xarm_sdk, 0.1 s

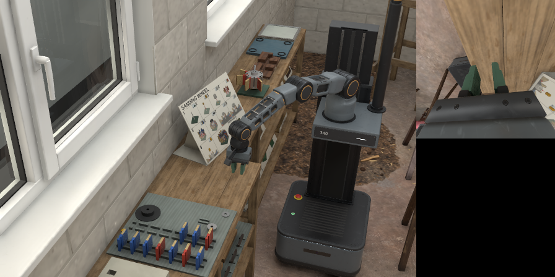R 591 -347 90, 1 0 -100, -1 -100 0, 26. Base. Camera 2451 136 1437, -81 -27 -53, -32 95 0
arm.set_servo_cartesian([590.8, -346.7, 89.7, -179.9, -0.6, -0.4])
arm.set_gripper_position(237)
base.move(0.0, 0.0, 0.0)

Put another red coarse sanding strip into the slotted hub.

arm.set_servo_cartesian([592.1, -346.8, 88.9, -179.9, -0.5, -0.4])
base.move(20.0, 0.0, 0.0)
